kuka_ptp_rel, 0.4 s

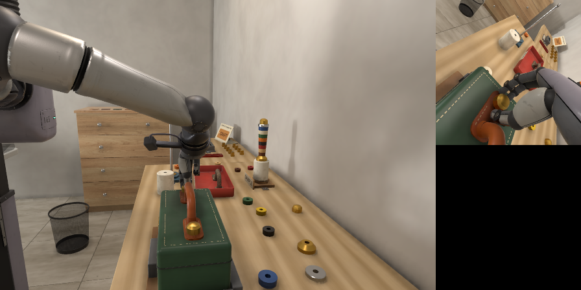R joints 115 57 47 90 143 58 97, 482 -201 941, 0 -1 -100, 1 100 -1, 24, tips 12 21 105, 21 58 105, 5 58 105, -8 36 48. Torso joints 793. Base. Camera 451 -782 1168, 17 96 -21, 99 -17 2

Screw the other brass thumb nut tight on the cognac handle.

PTP_REL {A1 -6.63, A2 -15.20, A3 3.84, A4 -16.22, A5 -5.11, A6 26.67, A7 -36.96}
GRIP(24.1)
SET_ring({ring_x 0.0, ring_y -1.0, ring_z 2.9})
